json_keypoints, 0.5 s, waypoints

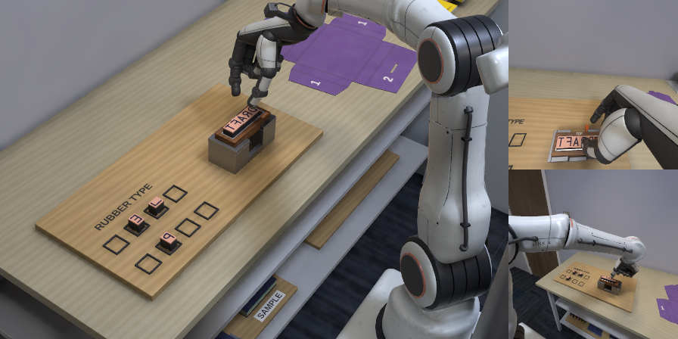R 592 -213 141, 1 40 -91, 91 -39 -16, 23, tips 22 36 176, 22 98 178, 9 62 105, -14 57 93, -30 55 84. Base. Camera -112 888 1106, 39 -63 -67, -83 -55 4
{"arm": {"points": [590.8, -261.3, 250.4, 572.1, -204.5, 144.2, 610.9, -220.9, 137.2], "thumb": [21.6, 35.8, 176.1], "index": [21.7, 97.6, 177.9], "middle": [8.9, 61.9, 104.7], "ring": [-14.3, 56.9, 93.3], "little": [-30.3, 55.1, 84.3]}, "base": [0.0, 0.0, 0.000]}

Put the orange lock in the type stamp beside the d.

{"arm": {"points": [640.4, -225.6, 249.7, 611.0, -186.9, 137.9, 636.9, -219.2, 128.0], "thumb": [21.7, 35.6, 176.1], "index": [21.5, 97.0, 177.9], "middle": [8.7, 62.2, 105.1], "ring": [-14.5, 57.6, 93.2], "little": [-29.9, 55.4, 84.0]}, "base": [-0.3, 0.0, 0.000]}
